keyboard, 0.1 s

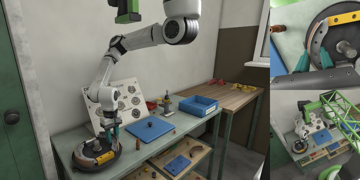R -123 449 663, 1 100 -1, -78 0 -63, 33. Base. Camera 1313, -1 29 96, 100 3 0

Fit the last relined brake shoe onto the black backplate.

> f3 x32
